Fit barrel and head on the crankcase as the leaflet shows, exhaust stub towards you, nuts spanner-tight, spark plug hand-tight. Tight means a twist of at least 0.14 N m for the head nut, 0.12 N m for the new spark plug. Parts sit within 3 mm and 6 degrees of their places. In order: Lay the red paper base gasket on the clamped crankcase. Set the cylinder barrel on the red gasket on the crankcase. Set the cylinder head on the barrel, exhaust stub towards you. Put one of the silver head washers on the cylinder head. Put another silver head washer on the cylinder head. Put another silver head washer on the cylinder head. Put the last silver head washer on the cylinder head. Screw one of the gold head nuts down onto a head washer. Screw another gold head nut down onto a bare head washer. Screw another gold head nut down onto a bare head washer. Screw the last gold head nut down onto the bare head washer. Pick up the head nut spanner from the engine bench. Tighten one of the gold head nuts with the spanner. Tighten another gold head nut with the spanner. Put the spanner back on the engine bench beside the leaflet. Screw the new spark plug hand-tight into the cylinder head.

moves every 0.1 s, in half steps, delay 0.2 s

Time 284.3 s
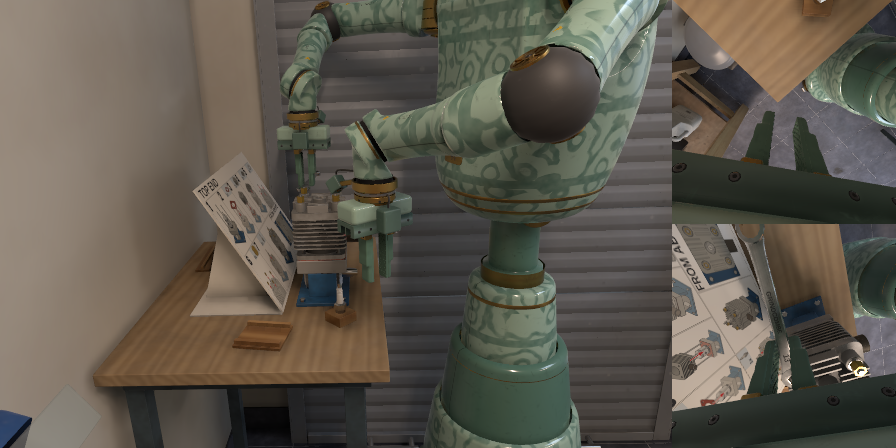C518 R481562531500600500599500483014e496471593 L513580438501600500586499552023e551505380

R501498490
R502498492
hold
hold
hold
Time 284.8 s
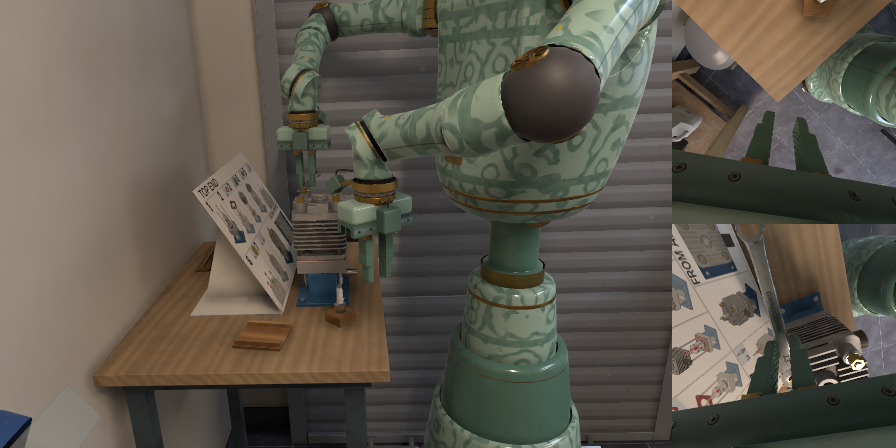C518 R481561528500600500599500483014e495472591 L513580438501600500586499552023e551505380

R506500501500514500500
R512500500500528500500
R512500497500532500500
R512500497500532500500
R511500495500534500500
R513500494500534500500
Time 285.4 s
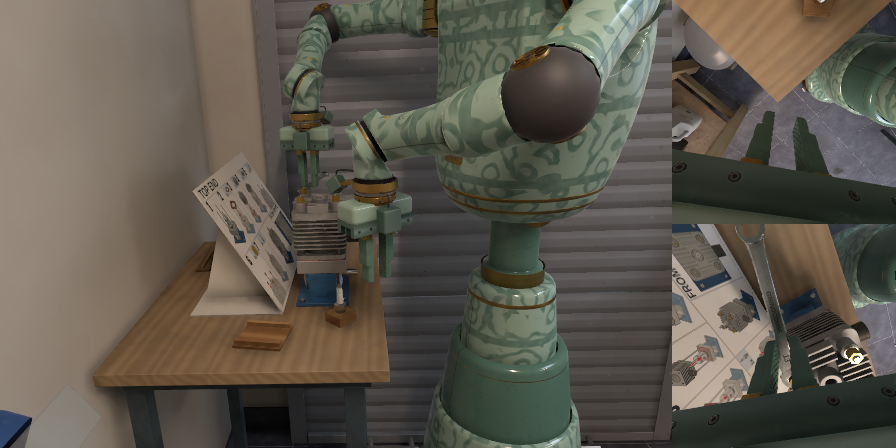C518 R483561528500600500595500468014e495473591 L513580438501600500586499552023e551505380

R513500494500534500500
R512500492500534500500
R512500492499536498500
R511500491499536498500
R511500491500534500500
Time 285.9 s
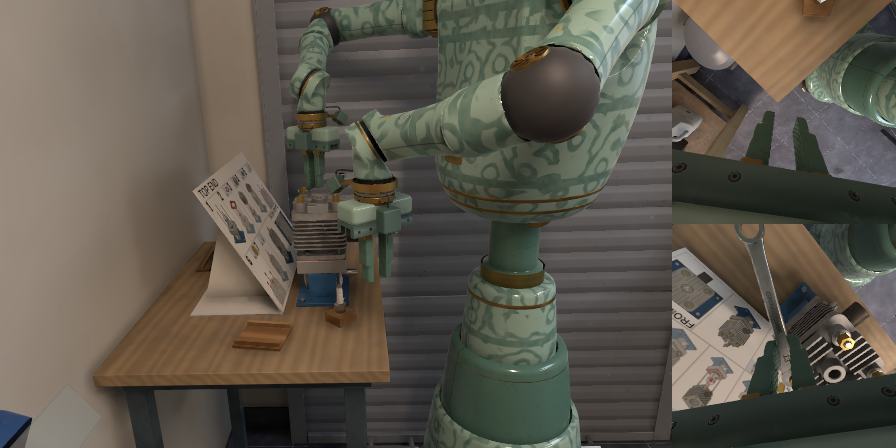C518 R486561527500600500581500441014e496475592 L513580438501600500586499552023e551505380

R509500492500530500500
R506500494499520498500
Re498496497
hold
hold
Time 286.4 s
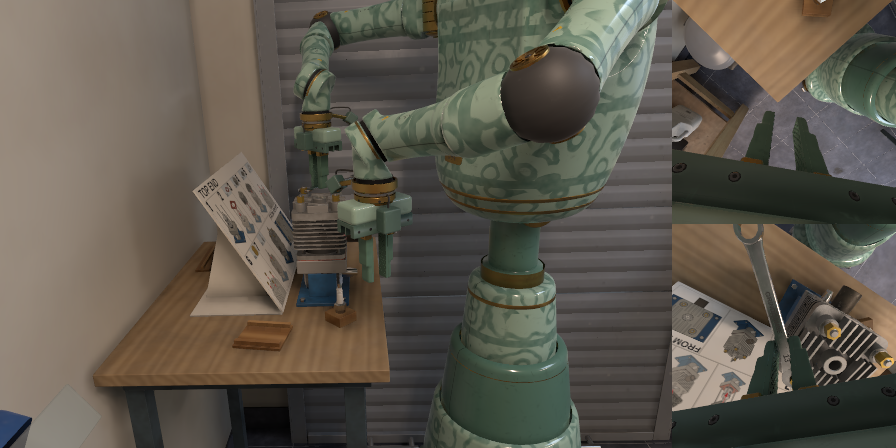C518 R489561525500600500564500423014e495477591 L513580438501600500586499552023e551505380

R498500501500494500500
R495498503500486500500
R496490505500488500500
R502480503
R514476500
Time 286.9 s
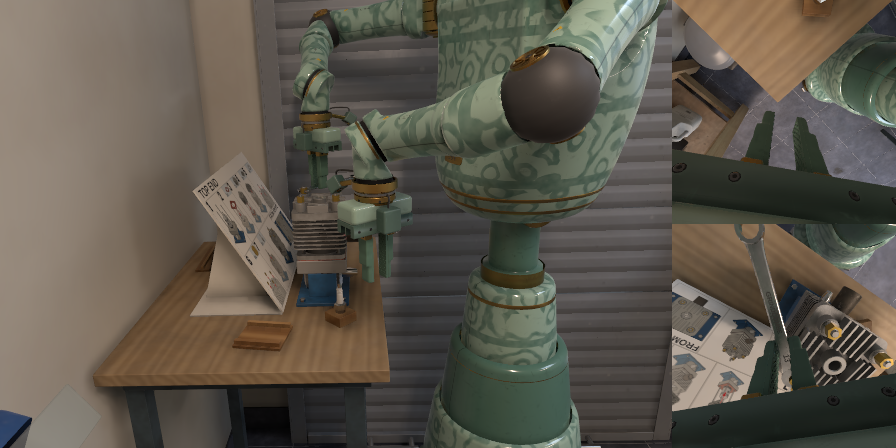C518 R488561525501600500567499426014e495476591 L513580437501600500586499552023e551505380

R529476493
R549484468502502499500
R565494446502506499500
R571502437500506500500
R567506442500506500500
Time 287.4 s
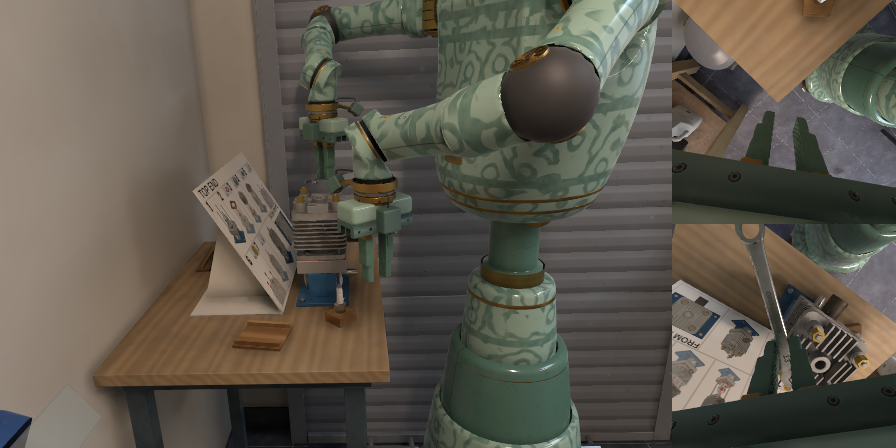C518 R494556523500600500568500427014e495474590 L513580438501600500586499552023e551505380

R549520461
R525530479
R509522492
R502508499
R501500502
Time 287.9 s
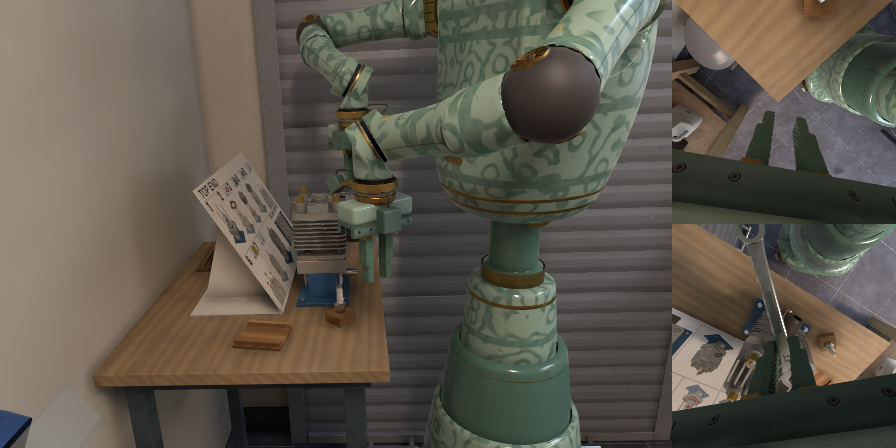C518 R508560510500600501565500424014e488481575 L513580437501600500586499552023e551505380

hold
hold
hold
R499498498
R499498496499502498500
R498498494
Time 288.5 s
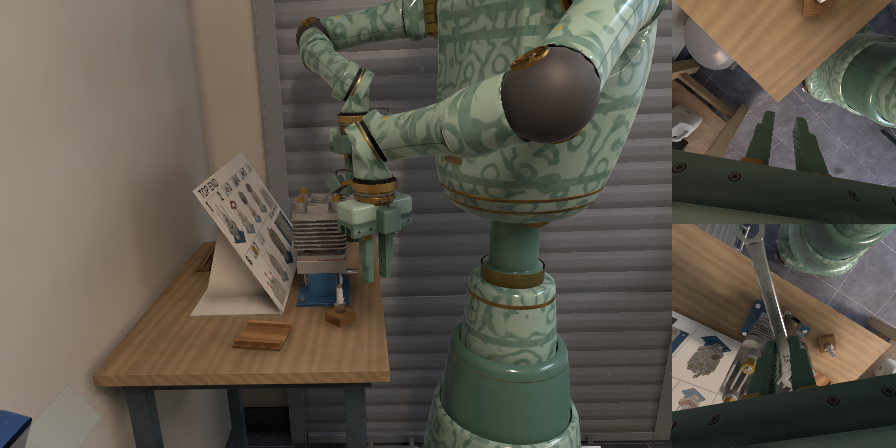C518 R508562510500600500565500424014e488481575 L513580438501600500586499552023e551505380

R496498493500502500500
R495498492
R495498492
R493500490
R495500492
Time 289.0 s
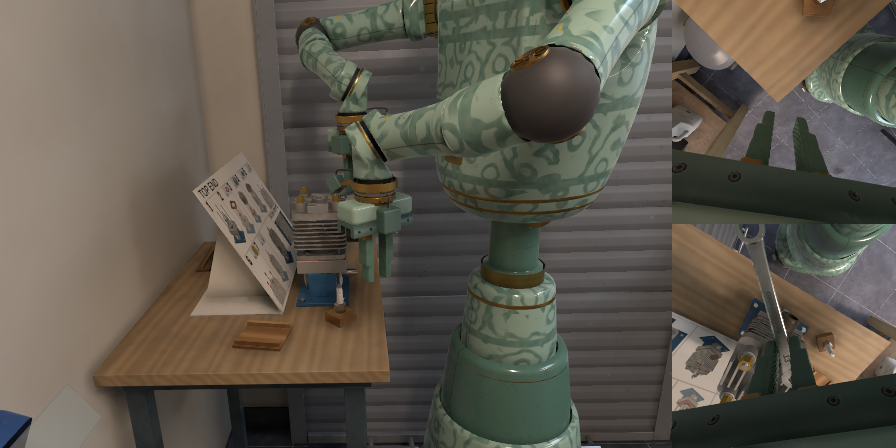C518 R507561509501600500564500423014e488482574 L513580438501600500586499552023e551505380

R495500492
R496498493
R497498495
hold
hold
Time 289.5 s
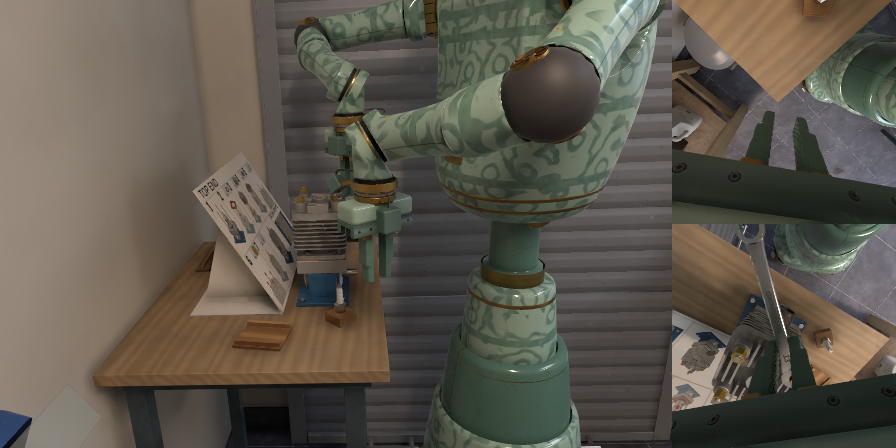C518 R506561506501600500564500423014e487482572 L513580438501600500586499552023e551505380

R502500496498514501500
R505500492498528501500
R506498491500532500500
R505498490500534500500
R505498490500536500500e500510488
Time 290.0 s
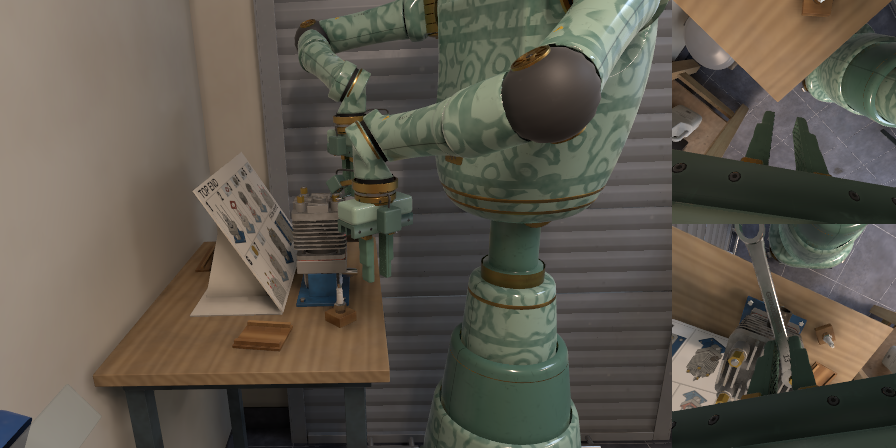C518 R507561505500600500554499416014e487483572 L513580437501600500586499552023e551505380

R504498488498536501500e500508488
R504498488498534501500
R504498488500534500500
R502498489500526500500
R500498493500518500500
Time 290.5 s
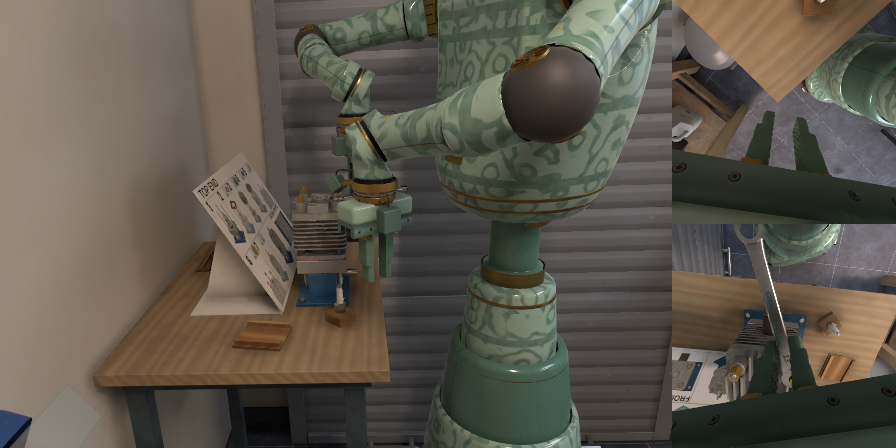C518 R508561502500600500526500404014e487486569 L513580437501600500586499552023e551505380

R499498496498514501500
R499498496498514501500
R501498494500514500500
R501498494500514500500
R499498496500514500500
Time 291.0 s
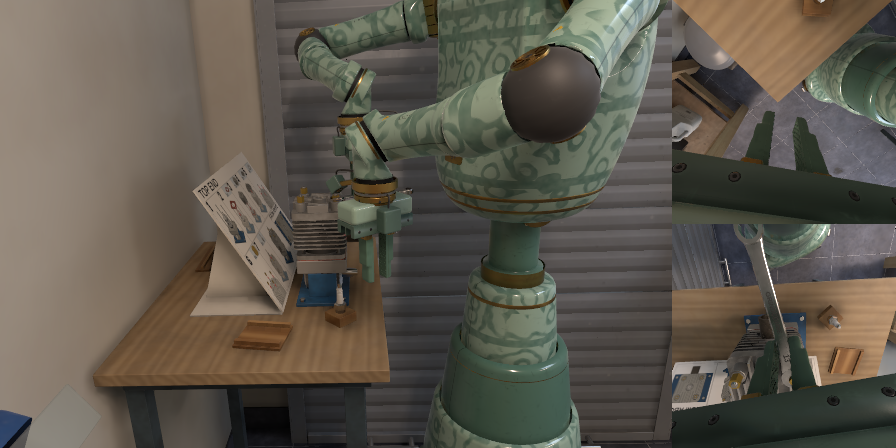C518 R509561501500600500513500401014e487488568 L513580438501600500586499552023e551505380

R499498496498514501500
R499498496498514501500
R499498496500514500500
R499498496500514500500
R499498496500512500500
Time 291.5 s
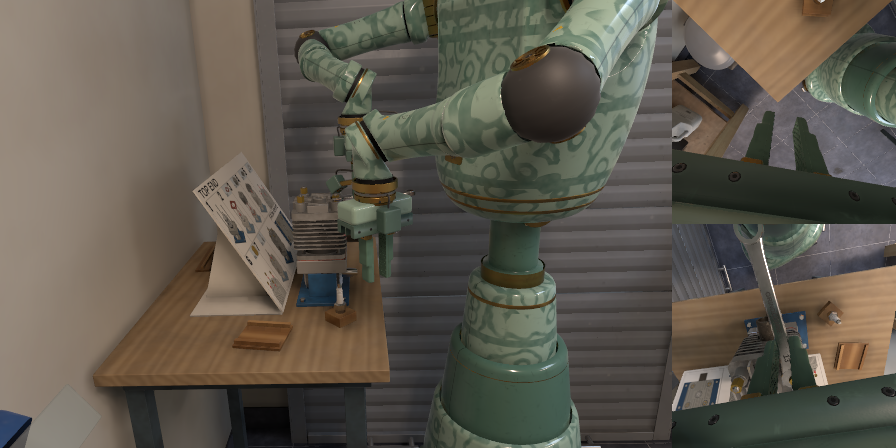C518 R509561500500600500503500400014e487489567 L513580438501600500586499552023e551505380

R499498496498510501500
hold
hold
R499496503500496500500
R501494504500490500500
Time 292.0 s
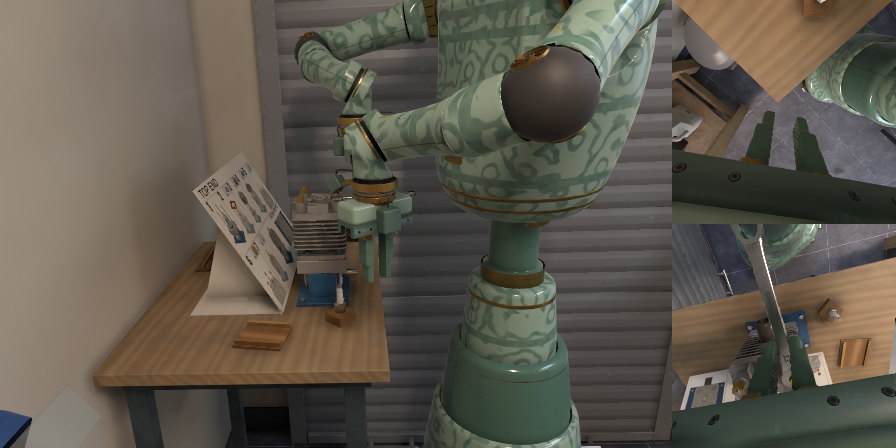C518 R509561499500600500497500400014e487490566 L513580438501600500586499552023e551505380

R503484505499490503500
R506476506499492503500
R503476512500480500500
R495484518502460499500
R484492523502442499500
